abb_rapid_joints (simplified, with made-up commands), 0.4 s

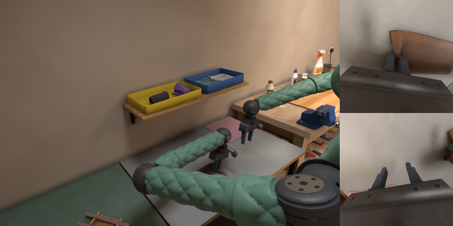R joints 103 62 -117 123 88 -70 60, 629 -294 114, 0 7 -100, 0 100 7, 51. L joints 72 21 -91 106 70 -98 88, 640 -60 16, 0 19 -98, -3 98 19, 12. Torso joints 654. Camera -49 678 856, 75 -50 -43, -57 -82 -6
T_ROB_R: MoveAbsJ [102.7,61.8,-116.7,123.3,87.9,-70.2,60.0], v10, fine, tool0;
T_ROB_R: g_MoveTo 51.0;
T_ROB_L: MoveAbsJ [71.8,20.6,-91.3,106.3,70.1,-98.3,87.8], v10, fine, tool0;
T_ROB_L: g_MoveTo 12.2;
Set_torso [653.9];

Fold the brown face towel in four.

T_ROB_L: MoveAbsJ [71.7,21.1,-91.3,106.6,70.0,-98.2,87.6], v20, fine, tool0;
T_ROB_L: g_MoveTo 8.1;
